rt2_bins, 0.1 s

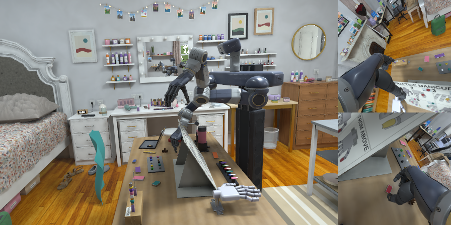R 388 -133 43, 0 0 -100, 95 30 0, 27, tips 15 18 124, 15 76 126, 6 44 75, -10 40 66, -21 39 59. L 569 167 417, 0 0 -100, -100 0 0, 96, tips 15 12 123, 21 -106 124, 4 -106 125, -13 -107 122, -28 -104 102. Base. Camera 1115 1052 595, -48 -85 -21, -87 50 -5

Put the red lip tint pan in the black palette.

0 128 128 124 128 128 128 185 128 128 128 128 128 128 128 128 128 128 128 128 128 128 128 128 128 128 128 128 128 0 128 128 128 128 128 128 128 128 128 128 128 128 128 128 128 128 128 128
